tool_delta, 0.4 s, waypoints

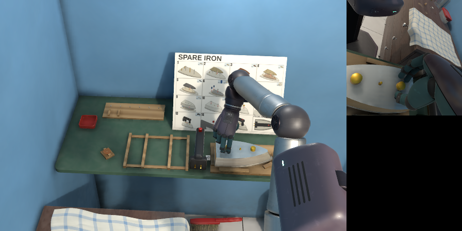R 196 1094 1040, 0 100 0, -40 0 -92, 27, tips 15 26 124, 24 68 126, 6 68 125, -10 40 65, -22 39 58. Base. Camera 2014, 0 67 74, 100 0 0

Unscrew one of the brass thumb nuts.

R500500500500500590499t500500500m500500500r500500501l500500502
